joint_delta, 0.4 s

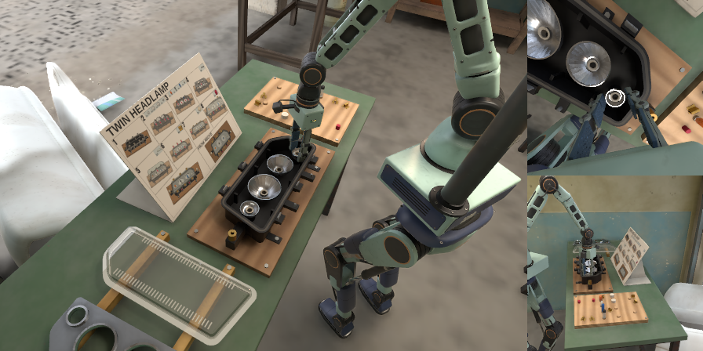R joints -36 28 8 123 -8 29 -32, 324 271 58, 1 -1 -100, 99 -13 1, 45. Torso joints 392. Base. Camera -259 779 765, 56 -37 -74, -49 -87 6

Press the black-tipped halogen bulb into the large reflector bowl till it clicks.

R531446510495517556478500 B500500500
